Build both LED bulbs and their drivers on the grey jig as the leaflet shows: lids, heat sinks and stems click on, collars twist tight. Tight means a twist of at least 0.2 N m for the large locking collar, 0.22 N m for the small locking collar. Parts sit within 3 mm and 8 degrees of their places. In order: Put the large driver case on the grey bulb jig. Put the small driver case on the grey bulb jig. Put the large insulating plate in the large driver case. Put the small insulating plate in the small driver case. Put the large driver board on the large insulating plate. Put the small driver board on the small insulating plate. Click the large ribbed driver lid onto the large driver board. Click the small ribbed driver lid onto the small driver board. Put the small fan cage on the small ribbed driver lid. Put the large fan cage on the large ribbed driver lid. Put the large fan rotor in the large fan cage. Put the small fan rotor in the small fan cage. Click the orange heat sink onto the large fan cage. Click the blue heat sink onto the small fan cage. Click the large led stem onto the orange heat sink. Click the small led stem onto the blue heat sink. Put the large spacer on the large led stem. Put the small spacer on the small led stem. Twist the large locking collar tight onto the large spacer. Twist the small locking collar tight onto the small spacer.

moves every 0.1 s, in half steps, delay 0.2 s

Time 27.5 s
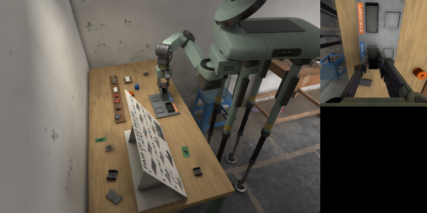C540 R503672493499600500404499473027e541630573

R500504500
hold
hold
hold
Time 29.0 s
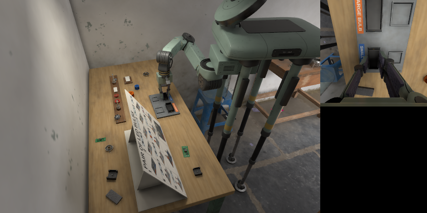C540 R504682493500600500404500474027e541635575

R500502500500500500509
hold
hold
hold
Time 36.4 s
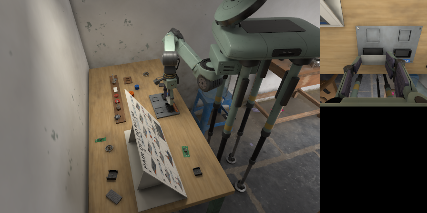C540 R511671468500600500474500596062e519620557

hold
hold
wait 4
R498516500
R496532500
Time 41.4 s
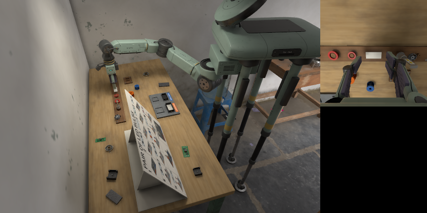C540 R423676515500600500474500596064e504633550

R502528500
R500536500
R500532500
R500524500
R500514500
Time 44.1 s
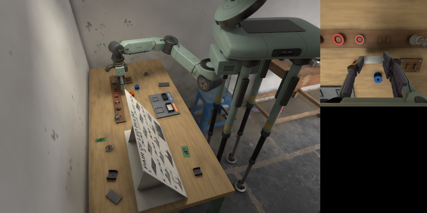C540 R440676511499600501473499596050e513632558

R625484467
R625486465e555492529
R625488465
R627492465
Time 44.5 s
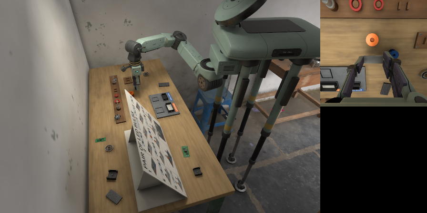C540 R462672505498600501473499596050e527628566

R623494467
R615496468
R599498474
R576502480
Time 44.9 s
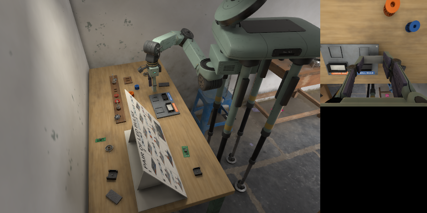C540 R487670498499600501473499596050e538626571

R544510487
R518516494
R504514498
R500508500
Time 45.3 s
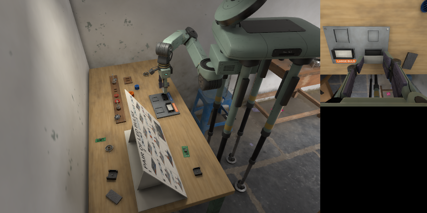C540 R503671493499600501473499596050e545625572

hold
hold
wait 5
R500518500
R500532498
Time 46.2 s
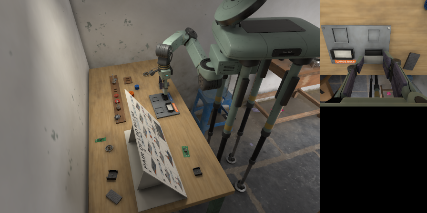C540 R504673493500600500473500596050e544626573

R500534498
R500528500
R500520500
R502512500
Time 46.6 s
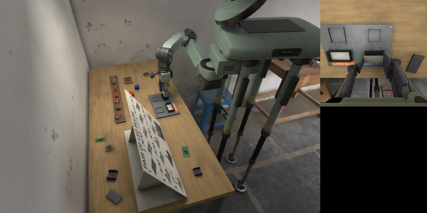C540 R504678493500600500473500596050e544628573

R500506500
R500504502500500500515
hold
hold
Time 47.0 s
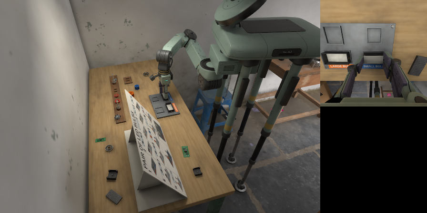C540 R504681493500600500473500596050e544629574

hold
hold
hold
hold
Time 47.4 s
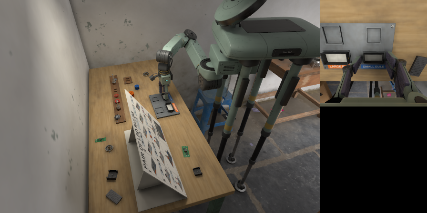C540 R504681493500600500473500596065e544629574

hold
R502490488500494500500
R507480470500486500500
R515476438500470500500
R522480408500456500461
R526484385500446500500
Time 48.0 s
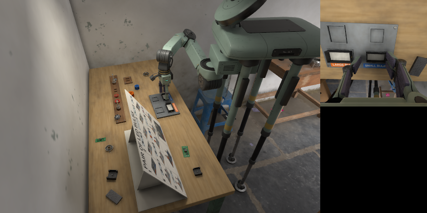C540 R504679491500600500469500595065e541628572

R531486375500442500500
R533488373498442500500
R531492375498442498500e382492382
R529492379498444498500e377524369
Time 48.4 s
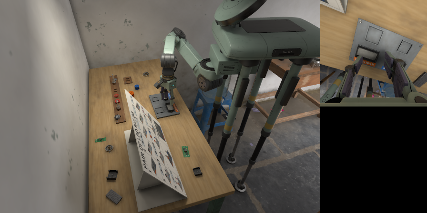C540 R509676472500600501442499582058e521620558

R529494379498444500500e381544356
R531496375498444500500e409526348
R533496371498440500500e439504345
R533496373498440500500e463496351
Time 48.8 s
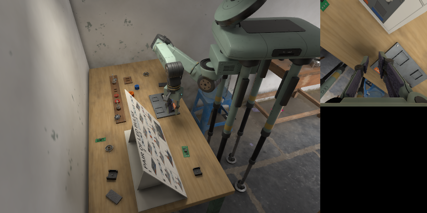C540 R515674447500600501414500551026e496622531

R531496371498440500500e477500351
R531498373498442500500e489504356
R531500375498442500500e499508362
R526502389498450500500e506512382
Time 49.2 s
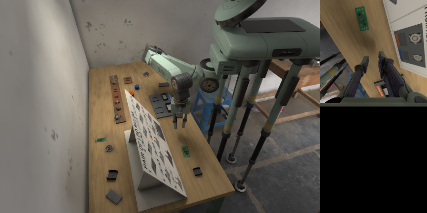C540 R522673417500600501400500506026e487622499

R520506410498460502500
R511510444496476502500
R505514472
R498514492498498500500
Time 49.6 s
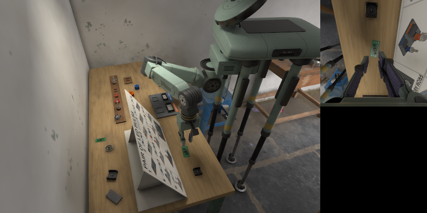C540 R528673396500600501404501474026e488624473

R498510500
hold
hold
hold
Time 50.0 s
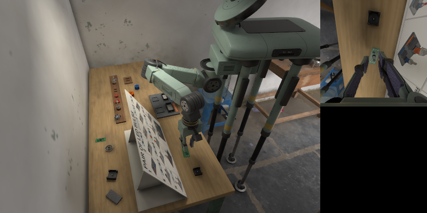C540 R529676390500600500406500466026e488625470

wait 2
R496514508
R492528516
R492538514
R496538508
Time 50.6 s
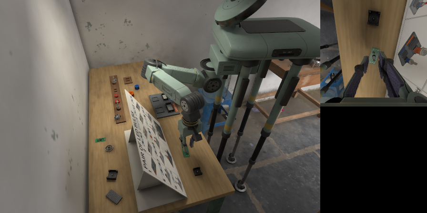C540 R529677391500600500406500466026e488626471

R500530504
R500518500
R500510500
R500506500
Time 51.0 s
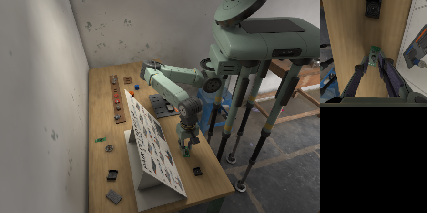C540 R528684393500600500406500466026e486629473

hold
hold
R500500500500500500482
hold
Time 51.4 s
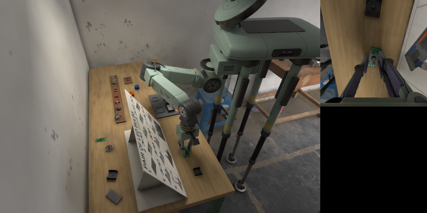C540 R528685393500600500406500466026e486630473

hold
hold
hold
hold
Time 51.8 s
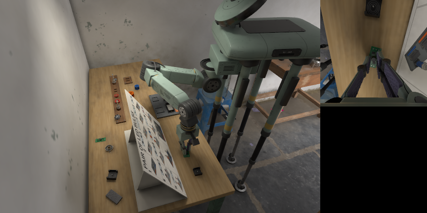C540 R528685393500600500406500466016e486630473

hold
hold
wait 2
R498482506
R496466518500498500500
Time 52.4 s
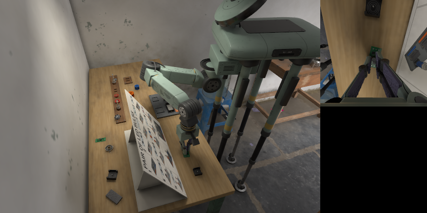C540 R528685393500600500406500466011e486630473

R489456550500496500500
R482458582500494500500
R476462610500492500500
R473466623502490498500e493512622
